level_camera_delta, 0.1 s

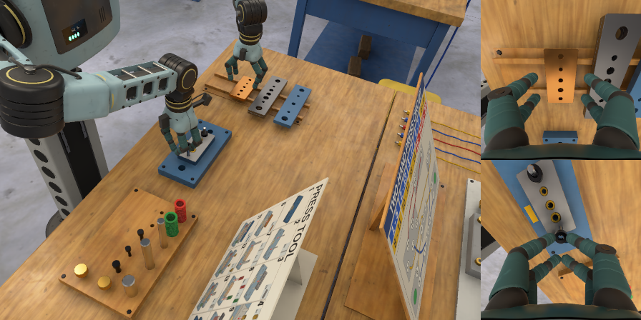R -97 718 679, 1 100 -2, 67 -2 -74, 14, tips 19 -15 131, 19 15 131, -19 8 128, -19 -8 128. L 69 741 1012, 0 100 0, 90 0 -43, 66, tips 19 41 131, 19 -41 132, -19 -41 131, -19 41 131. Camera 803, 5 74 67, 100 -7 0

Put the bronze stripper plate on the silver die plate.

R500506500500500499486t500506498i500490496m500500500r500500500 L500500500500500500501t500500500i500500500m500500500r500500500
